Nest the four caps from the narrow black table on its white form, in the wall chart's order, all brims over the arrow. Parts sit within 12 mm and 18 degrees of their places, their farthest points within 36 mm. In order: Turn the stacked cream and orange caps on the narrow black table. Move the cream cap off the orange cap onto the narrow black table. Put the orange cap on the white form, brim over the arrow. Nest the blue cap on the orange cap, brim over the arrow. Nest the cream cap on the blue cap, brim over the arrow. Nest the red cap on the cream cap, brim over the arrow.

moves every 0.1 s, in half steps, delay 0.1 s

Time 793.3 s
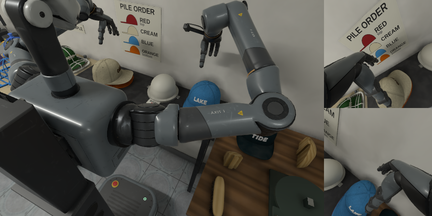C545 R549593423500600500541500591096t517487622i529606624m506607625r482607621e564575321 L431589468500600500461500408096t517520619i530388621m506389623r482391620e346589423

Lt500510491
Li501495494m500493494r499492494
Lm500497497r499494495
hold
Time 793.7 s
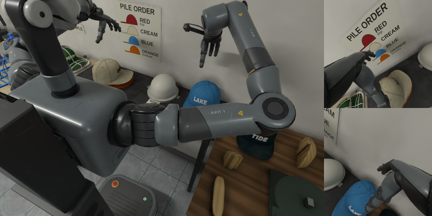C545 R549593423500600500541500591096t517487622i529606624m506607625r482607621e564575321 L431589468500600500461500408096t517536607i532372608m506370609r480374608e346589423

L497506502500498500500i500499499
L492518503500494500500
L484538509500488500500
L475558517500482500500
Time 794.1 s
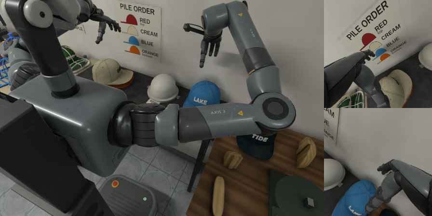C545 R549593423500600500541500591096t517487622i529606624m506607625r482607621e564575321 L430591469500600500463500407096t517537606i532370606m506369607r480370604e346590422

L469576522500478500500
L465588524500474500500
L465588524500472500500
L469580522500474500500
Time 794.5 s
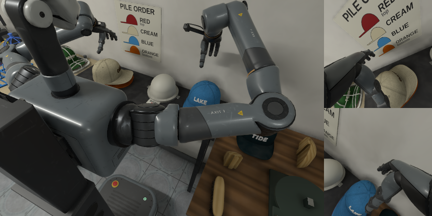C545 R549593423500600500541500591096t517487622i529606624m506607625r482607621e564575321 L424607473500600500479500402096t517537606i532370606m506369607r480370604e340594416

L475562517500482500500
L483542511500488500500
L491520504500494500500
hold
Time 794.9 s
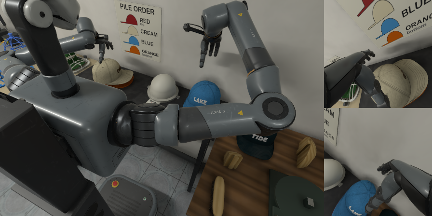C545 R549593423500600500541500591096t517487622i529606624m506607625r482607621e564575321 L418621477500600500493500400096t517537606i532370606m506369607r480370604e337597413

L500500500
hold
hold
L500504500
L498514501
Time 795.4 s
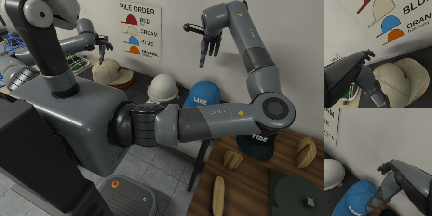C545 R549593423500600500541500591096t517487622i529606624m506607625r482607621e564575321 L418622477500600500494500400096t517537606i532370606m506369607r480370604e337597412

L498530504
L498546504
L498552501
L500552500
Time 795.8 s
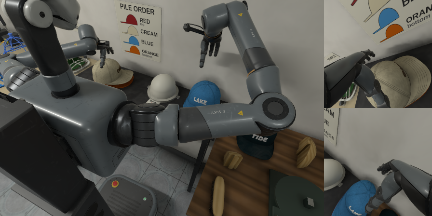C545 R549593423500600500541500591096t517487622i529606624m506607625r482607621e564575321 L417630478500600500494500400096t517537606i532370606m506369607r480370604e336600411

L502544499
L500530500
L500516500
hold
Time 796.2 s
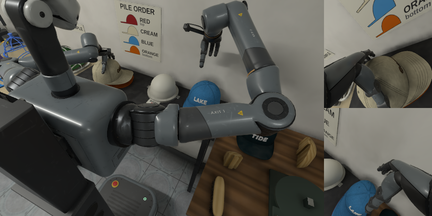C545 R549593423500600500541500591096t517487622i529606624m506607625r482607621e564575321 L417638478500600500494500400096t517537606i532370606m506369607r480370604e336603410

hold
Lt502500501i500501502m500501502r500501501
Lt501494506i500503503m500503504r500503504
Lt500487510m500505504r501508505
Lt498481511i499505504m500506504r501508505
Lt499482510i499505504m500507504r501509505
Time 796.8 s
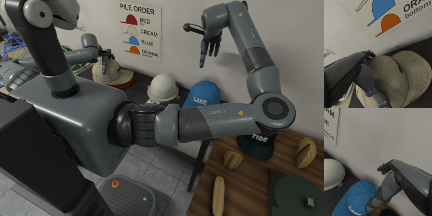C545 R549593423500600500541500591096t517487622i529606624m506607625r482607621e564575321 L417639478500600500494500400096t518532612i532372609m506371610r480373608e336604410

Lt498477510i499505504m500508504r501509504
Lt497477509i499506504
Lt496476507i499506504m500508503
Lt495476507
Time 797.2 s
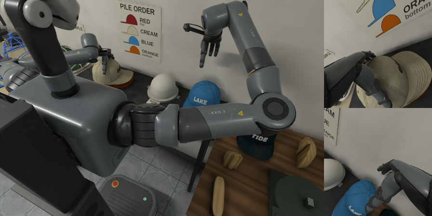C545 R549593423500600500541500591096t517487622i529606624m506607625r482607621e564575321 L417638478500600500494500400096t517521618i531376612m506373612r480377610e336603410

hold
Lt497477507
hold
hold
L498508501498504501500
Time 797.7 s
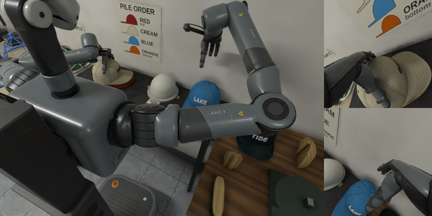C545 R549593423500600500541500591096t517487622i529606624m506607625r482607621e564575321 L417638478500600501494501400096t513519619i531377613m506373612r480378610e336603410

L498508501500510500500
L496508501500520500500e485482487
L496508501500530500500
L496510501497536500500
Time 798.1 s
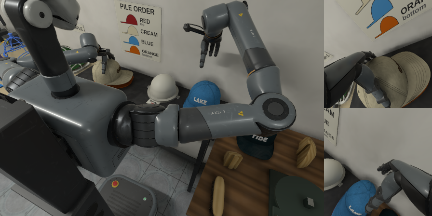C545 R549593423500600500541500591096t517487622i529606624m506607625r482607621e564575321 L417637478500600501487501401096t514518619i531377613m506374612r480378610e334601409

L494512499497538500500
L494512499500540500500
L494514499500540500500
L493514500500540500500
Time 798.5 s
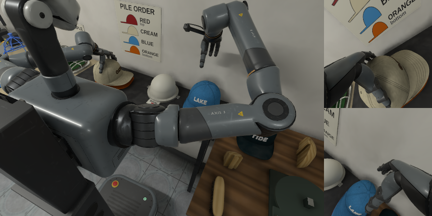C545 R549593423500600500541500591096t517487622i529606624m506607625r482607621e564575321 L417637477500600500463500407096t516517620i531377613m506374612r481380611e331597405

L491514502500542500500
L491514502500542500500
L493516500499540498500
L493516500499540498500
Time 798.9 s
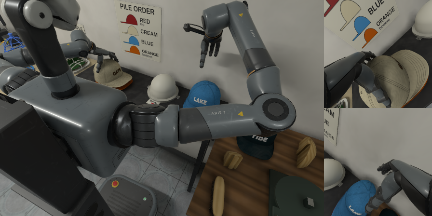C545 R549593422500600500541500591096t517487622i529606624m506607625r482607621e564575321 L416637477499600500438500421096t516517620i531377613m506374612r481380611e329593403

L493516500500542500500
L493516500498542501500t502481506
L494518499498542501500t501481506
L494518502500544500500t498481505
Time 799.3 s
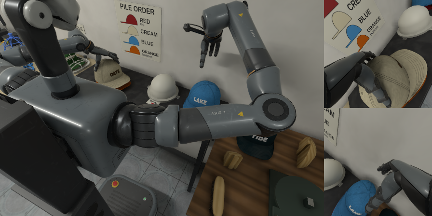C545 R549593422500600500541500591096t517487622i529606624m506607625r482607621e564575321 L415637477500600501419500441096t518516620i531376612m506374612r481381611e329593403

L494518502499544498500t489482504
L492518503497542500500t486482504r501502501
L494518505498542501500t486482504i500507504r501502501
L495518504498542501500
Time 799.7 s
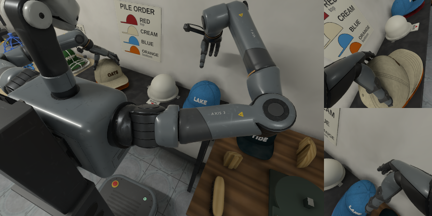C545 R549593422500600500541500591096t517487622i529606624m506607625r482607621e564575321 L414637477500600501406500466096t518517620i531376612m506374612r481381611e331597405

L495516504498544501500
L496516505498542501500
L498516504497542500500
L498516501497544500500
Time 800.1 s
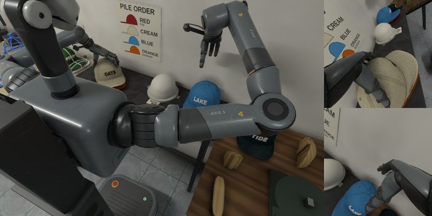C545 R549593423500600500541500591096t517487622i529606624m506607625r482607621e564575321 L413637478499600501400499493096t514517620i531379614m506375612r480379610e335601410

L500514503500544500500t495481505i500502501
L499514506500542500500
L499512506497542500500i500503502
L492512506497540500500r500506503
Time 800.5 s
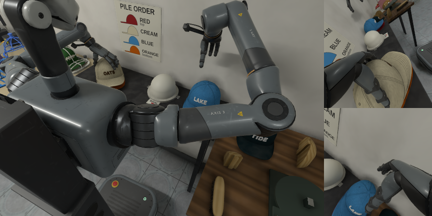C545 R549593423500600500541500591096t517487622i529606624m506607625r482607621e564575321 L412638478499600501402499522096t513516620i531381615m506376613r481379610e340604415

L480512510497536500500
L461512518497526500500
L445514524497516500500
L447514523498508501500
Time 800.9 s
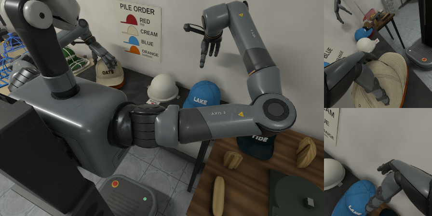C545 R549593422500600500541500591096t517487622i529606624m506607625r482607621e564575321 L408637480500600501410499544096t513511622i530384617m506375612r480376609e345605419

L456514518t499488503m500507503r501510505e496490498
R496500505 L473514511t501489503
R496500505 L484514505
Lt502488503
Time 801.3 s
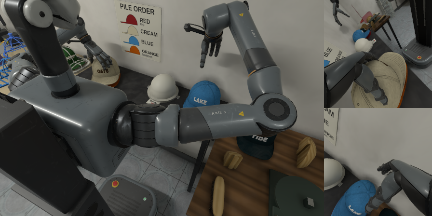C545 R549593422500600500541500591096t517487622i529606624m506607625r482607621e564575321 L400638483500600501412499548096t510510622i530384617m506374612r480375608e345603419

Lm499507503
L492512503t501492502m499505502r500508504
Lt500498501m500502501r500503502
L492508503t499501500m500500499r500499500
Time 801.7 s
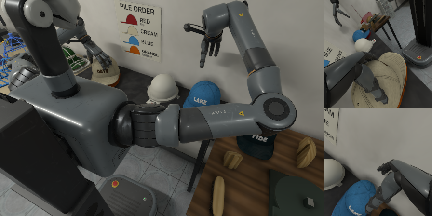C545 R549593423500600500541500591096t517487622i529606624m506607625r482607621e564575321 L400638483500600501412500548096t511509622i530384617m506374612r480375608e344603419

R500500500 L494496502t499502499i500498499m500499499r500499499
L495480504t499503499i500497498m500499498r500499498
L498450501500500500500t500503499i500496497m500498498r500498498
L500426500t502507497i501494495m500496497r500497497
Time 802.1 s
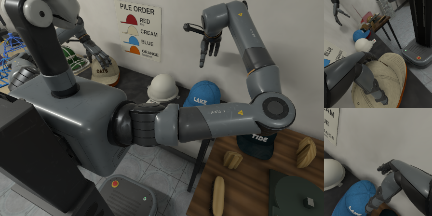C545 R549593423500600500541500591096t517487622i529606624m506607625r482607621e564575321 L399636483499600500412499547096t510511622i530382616m506372611r480373607e344602419

L502416499t504517493i501489491
R500500497 L503422500t505522486
L501442502t504519488m500500499r500499499
L500462500t503510492e501474504
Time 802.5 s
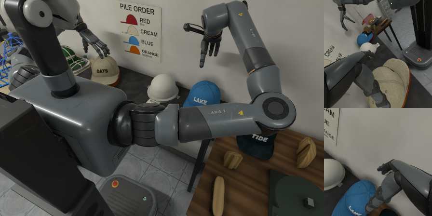C545 R549593423500600500541500591096t517487622i529606624m506607625r482607621e564575321 L399619483500600501412499547096t514526616i532372608m506369608r480370604e346597421

L499482498t502504496e496476501
R498500501 L497494500e497490500
Le499500498
hold
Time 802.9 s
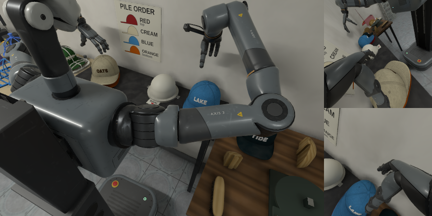C545 R549593423500600500541500591096t517487622i529606624m506607625r482607621e564576321 L399614483500600500412499547096t517537607i532370606m506369607r480370604e346593422

hold
L503502500500496500500
L504504502500492500500
L504508505500486500500
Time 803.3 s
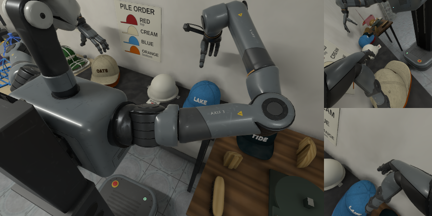C545 R549593423500600500541500591096t517487622i529606624m506607625r482607621e564576321 L399614483500600500411500546096t517537607i532370606m506369607r480370604e346593422

L506510505500478500500
L509512508500472500500
L510514510500470500500
L512514509500468500500
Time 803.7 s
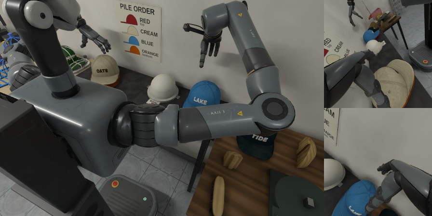C545 R549593423500600500541500591096t517487622i529606624m506607625r482607621e564576321 L401616485499600500405499532096t517537607i532370606m506369607r480370604e344593420

L510516510500468500500
L510514510499468498500
L509514508500468497500
L509514508502472499500
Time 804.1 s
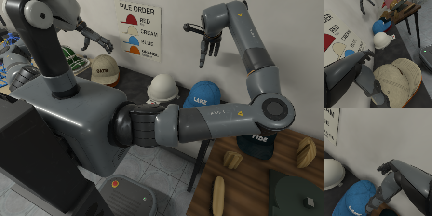C545 R549593423500600500541500591096t517487622i529606624m506607625r482607621e564576321 L403620487500600499400500508096t517537607i532370606m506369607r480370604e340594417

L509512506500476500500
L506506505500484500500
L502504503500490500500
hold
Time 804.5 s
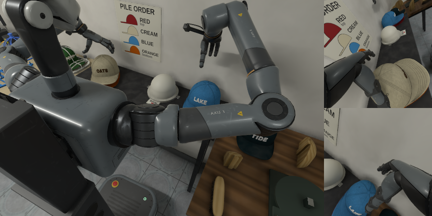C545 R549593423500600500541500591096t517487622i529606624m506607625r482607621e564576321 L405622489500600499401500490096t517537607i532370606m506369607r480370604e338593415

hold
L500500500
hold
L500502500
L500508500
L499518498
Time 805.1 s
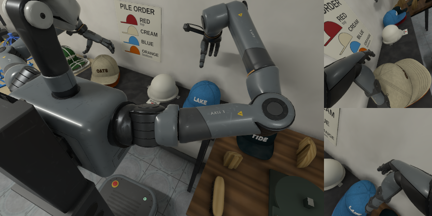C545 R549593423500600500541500591096t517487622i529606624m506607625r482607621e564576321 L405623489500600500401500488096t517537607i532370606m506369607r480370604e338593414

L499536498502502499500
L500550500
L500552500500502500500
L502550499
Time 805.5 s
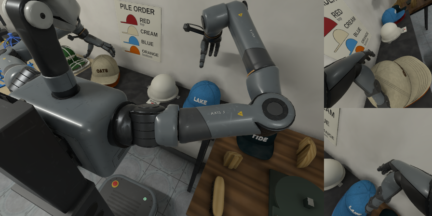C545 R549593423500600500541500591096t517487622i529606624m506607625r482607621e564576321 L405630489501600500401501489096t517537607i532370606m506369607r480370604e337596413

L499538498
L499524498
hold
L502502499
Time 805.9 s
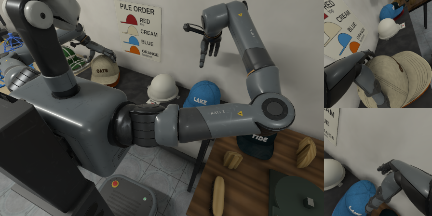C545 R549593423500600500541500591096t517487622i529606624m506607625r482607621e564576321 L405638489500600500401500489096t517537607i532370606m506369607r480370604e337599413

hold
L500500500
Lt501496504i500503503m500503504r500503504
Lt500490508
Lt499485511i499504504m500504504r501508505
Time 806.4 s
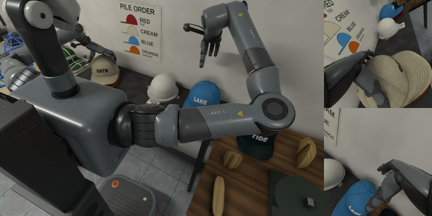C545 R549593423500600500541500591096t517487622i529606624m506607625r482607621e564576321 L405639489500600500401500489096t517536607i532371607m506370608r480370604e337599413

Lt499482511i499505504m500506504r501509505
Lt499480509i499506504m500507503r501509505
Lt499477509i499507504r501509504
Lt498476508i499508504m500506503r501509504
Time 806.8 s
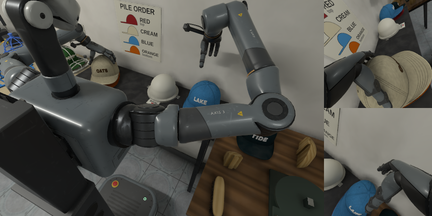C545 R549593423500600500541500591096t517487622i529606624m506607625r482607621e564576321 L405638489501600500401501489096t516523617i531375611m506372611r480377609e337599413

hold
Lt497479507i499508504m500506503
hold
Lt499480507i499507504
hold
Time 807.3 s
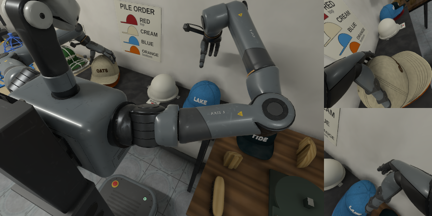C545 R549593423500600500541500591096t517487622i529606624m506607625r482607621e564576321 L405638489501600500401501489096t515520619i531377612m506373612r480378610e337599413

hold
L499506498500506503500
L498506497500512503500
L495508494500520500500
L490510490500528500500
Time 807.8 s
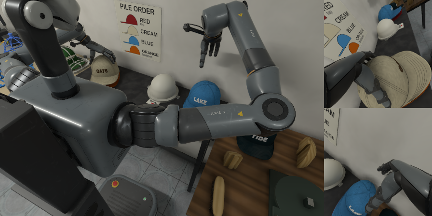C545 R549593423500600500541500591096t517487622i529606624m506607625r482607621e564576321 L405638488500600501400500492096t516519619i531377612m506373612r480378610e337599413

L487510490498534501500
L484510489498538501500
L484512489498540501500e517502515
L486512491498540501500
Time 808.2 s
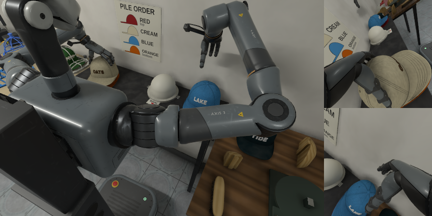C545 R549593422500600500541500591096t517487622i529606624m506607625r482607621e564576321 L403637486500600501401500516096t517518620i531376612m506373612r480379610e340601415

L486512491498538501500
L488512491498534501500
L491512494498528501500
L492512496498518501500
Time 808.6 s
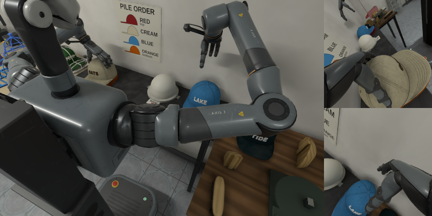C545 R549593422500600500541500591096t517487622i529606624m506607625r482607621e564575321 L400638483500600501408499540096t517518620i531376612m506373612r481379611e343601418

L494512499498510501500
hold
hold
Lt500491503i500504502m500503501r500503502
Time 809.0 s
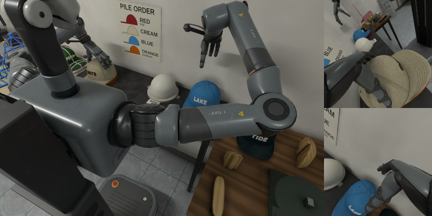C545 R549593422500600500541500591096t517487622i529606624m506607625r482607621e564575321 L400638483500600501411500546096t517518620i531376612m506373612r481379611e344601419

L498508501t501500500i500499500m500500501r500500501
L498498501t500501499i500499499m500499499r500499499
L498480501t500501498i500498498m500498498r500498498
L498450501i500498498m500498497r500498497
L499426498t499509494i501495496m500496496r499494496
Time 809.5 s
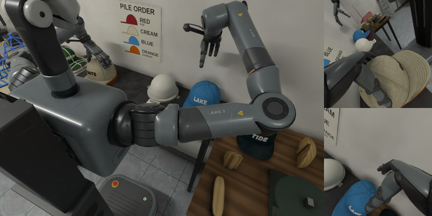C545 R549593423500600500541500591096t517487622i529606624m506607625r482607621e564575321 L400636483499600500412500547096t518519619i531375611m506372611r480378610e344600419

L499416498t499514491i501496496r499494496
L500420500t499515491r499494497
L501442502t500512491
L500464500t500505495r500498499
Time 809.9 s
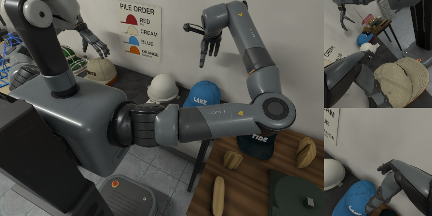C545 R549593423500600500541500591096t517487622i529606624m506607625r482607621e564575321 L399619483499600500412499547096t517531612i532370607m506368607r480372605e345595421

L500482500t500503497m500501500r500499499
hold
hold
hold
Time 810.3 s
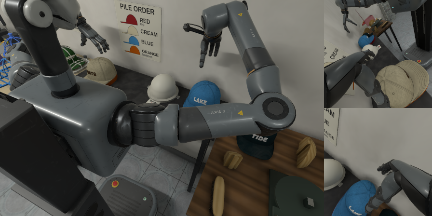C545 R549593423500600500541500591096t517487622i529606624m506607625r482607621e564575321 L399614483499600500412499547096t517537606i532370606m506369607r480369604e346593422

hold
B500500501
B496500509
B488500523
R496498498 L495498496 B480499540
R492494496 B474499554
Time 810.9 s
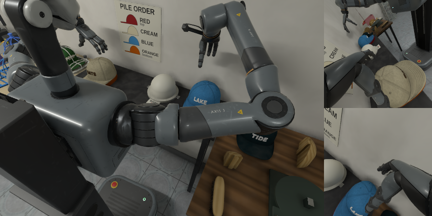C545 R546594425500600500538500592096t517487622i529606624m506607625r482607621e563575322 L395614481499600500411499545096t517537606i532370606m506369607r480369604e343593418

L491498494 B470498563
R497498500 B466498568
B465498570
B467498566
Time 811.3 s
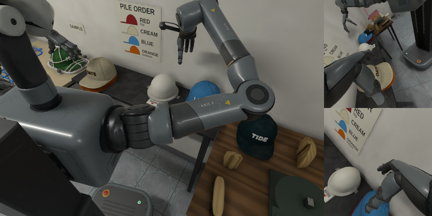C545 R520593431500600500521500598096t517487622i529606623m506607625r482607621e557575334 L361614458499600500404500528096t517537606i532370606m506369607r480369604e323593387

L500498497 B471498559
B476499547
B482499534
R505504504 L506500505 B490499518
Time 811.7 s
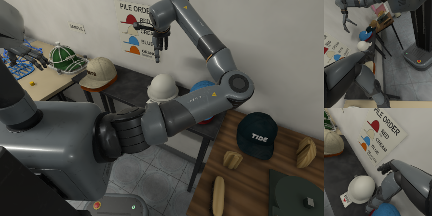C545 R495593432500600500502500600096t517487622i529606624m506607625r482607621e549575345 L333614429500600500400500510096t517537606i532370606m506369607r480369604e309593353

R507504502 B496500503
B497500488
B494500476
R502498496 L504498499 B490500464
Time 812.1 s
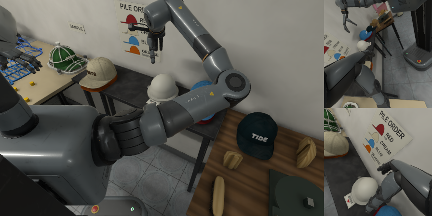C545 R492593431500600500500500600096t517487622i529606623m506607625r482607621e548575344 L331614425500600500400500507096t517537606i532370606m506369607r480369604e308593347

R504496492 B487500454
B484500444
L503500500 B482501436
R502500499 B480501429
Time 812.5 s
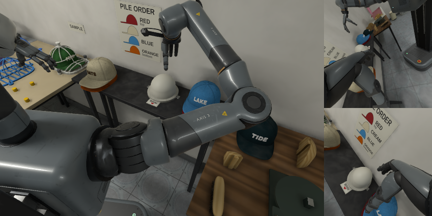C545 R510593415500600500513500599096t517487622i529606623m506607625r482607621e553575322 L349614430500600500402500520096t517537606i532370606m506369607r480369604e315594357

L502500499500502500500 B478501424
L500498497 B477501422
B478501422
B479502424
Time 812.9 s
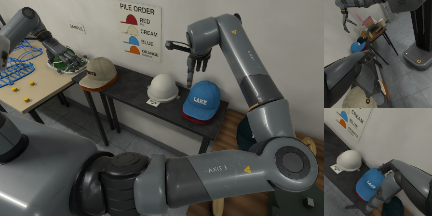C545 R534593385500600500534500594096t517487622i529606623m506607625r482607621e556575284 L381614435499600500409500542096t517537606i532370606m506369607r480369604e332594371

B480501428
B481501434
B483501443
B486501452
